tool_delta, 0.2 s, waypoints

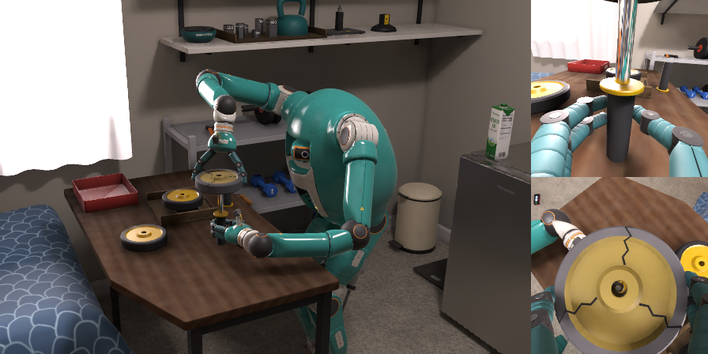R -140 668 1778, -7 91 -42, -98 1 19, 126, tips 0 -81 142, 12 80 142, -12 80 143. L -135 820 1769, -54 9 83, 84 -1 55, 25, tips 0 22 145, 12 -20 146, -12 -20 146. Base. Camera 893, 0 35 94, 100 -1 0

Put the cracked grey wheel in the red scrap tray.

R506511473500500500500t500525508i500480507m500479507 L499500500500500500485t500477491i500520492m500521492 B500500500
